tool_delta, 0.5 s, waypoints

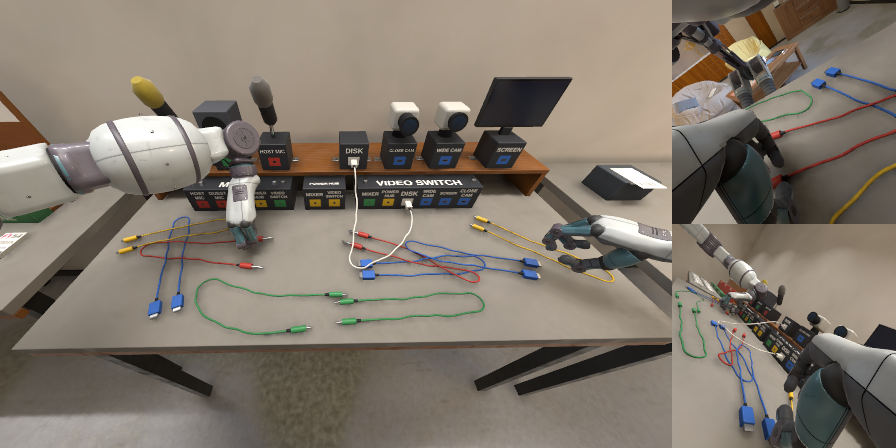R 503 415 319, -40 87 30, -69 -50 52, 9, tips 24 37 133, 26 80 136, 9 54 93. L -237 468 414, 0 100 1, -19 -1 98, 12, tips 24 -35 133, 26 -81 136, 8 -54 93. Base. Head 0 45. Camera 481, 0 71 71, 100 0 0

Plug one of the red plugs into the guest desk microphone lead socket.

R500499500500500500501t500500500i500500500m500500500 L500498519500500500499t500499500i499499501m500501500 B500500500
